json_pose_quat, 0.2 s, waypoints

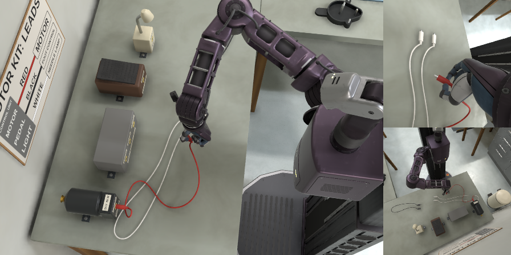R 423 -66 902, 43 36 -83, -74 -39 -55, 3, tips 15 29 90, 16 51 91, 5 37 55, -8 35 50, -18 34 45. Base. Camera 312 412 2079, 8 -41 -91, -99 -15 -3
{"arm": {"position": [0.423, -0.066, 0.902], "rotation": [0.275, -0.827, 0.481, -0.098], "gripper": 0.003, "thumb": [0.015, 0.029, 0.090], "index": [0.016, 0.051, 0.091], "middle": [0.005, 0.037, 0.055], "ring": [-0.008, 0.035, 0.050], "little": [-0.018, 0.034, 0.045]}, "base": [0.000, 0.000, 0.000]}

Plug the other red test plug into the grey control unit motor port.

{"arm": {"position": [0.459, -0.057, 0.896], "rotation": [0.345, -0.866, 0.346, -0.104], "gripper": 0.000, "thumb": [0.015, 0.031, 0.088], "index": [0.015, 0.048, 0.090], "ring": [-0.008, 0.034, 0.049], "little": [-0.017, 0.033, 0.045]}}
